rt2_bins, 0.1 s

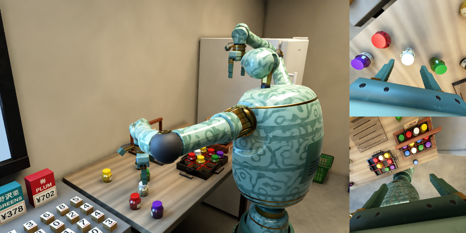R 332 -169 452, 0 0 -100, 0 -100 0, 110. L 359 438 84, -2 -3 -100, 80 -60 0, 68. Base. Camera -373 994 642, 67 -67 -31, -70 -71 1

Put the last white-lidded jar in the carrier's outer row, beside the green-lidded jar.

0 128 128 128 128 128 128 0 128 129 127 129 128 128 97 128 128 128
